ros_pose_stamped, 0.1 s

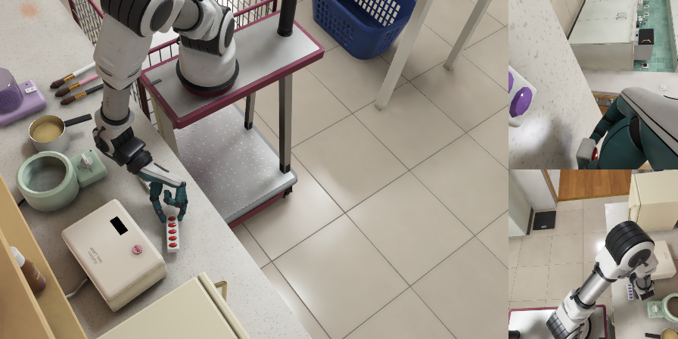R 590 -410 39, 70 -36 -62, 45 89 -1, 12, tips 15 28 124, 15 65 125, 6 45 63, -10 42 56. Camera 1115 -627 1121, -41 36 -84, 58 81 6
pose: {position: {x: 0.5899, y: -0.4095, z: 0.0386}, orientation: {x: 0.206, y: 0.877, z: -0.105, w: 0.422}}
gripper: {position: 0.0123}
thumb: {thumb_x: 0.0151, thumb_y: 0.0278, thumb_z: 0.1240}
index: {index_x: 0.0151, index_y: 0.0652, index_z: 0.1252}
middle: {middle_x: 0.0064, middle_y: 0.0449, middle_z: 0.0630}
ring: {ring_x: -0.0101, ring_y: 0.0422, ring_z: 0.0561}

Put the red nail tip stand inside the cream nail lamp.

pose: {position: {x: 0.5912, y: -0.4194, z: 0.0380}, orientation: {x: 0.258, y: 0.861, z: -0.131, w: 0.418}}
gripper: {position: 0.0000}
thumb: {thumb_x: 0.0163, thumb_y: 0.0437, thumb_z: 0.1194}
index: {index_x: 0.0178, index_y: 0.0486, index_z: 0.1203}
ring: {ring_x: -0.0101, ring_y: 0.0422, ring_z: 0.0560}
